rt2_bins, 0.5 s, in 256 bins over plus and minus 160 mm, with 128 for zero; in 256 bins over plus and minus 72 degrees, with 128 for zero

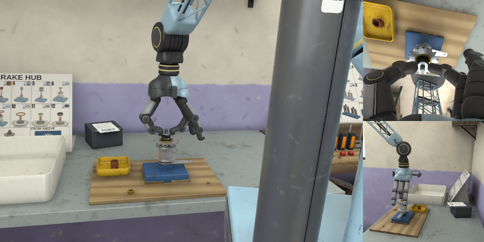R 614 384 149, -1 0 -100, 38 -92 0, 19, tips 0 -24 160, 30 95 177, 0 19 161, -30 98 175. Camera -309 280 453, 96 6 -27, 8 -100 4

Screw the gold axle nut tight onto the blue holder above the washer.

0 124 130 156 128 128 173 202 128 124 127 128 144 119 128 133 127 128 146 117
